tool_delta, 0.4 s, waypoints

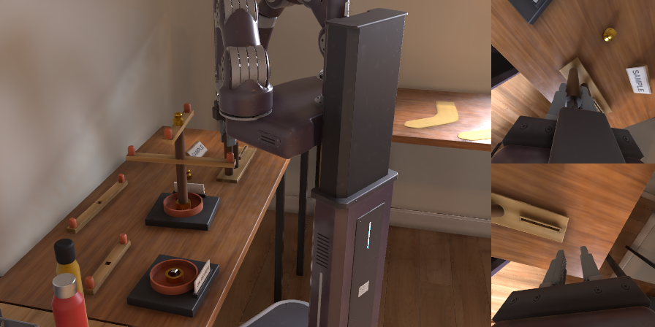R 25 754 1924, 0 100 0, -23 0 97, 30. L -59 721 1681, 0 100 0, -50 0 86, 27. Base. Camera 856, 0 43 90, 100 1 0

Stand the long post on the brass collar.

R500500500500500500500 L534499417499500483473 B500500500
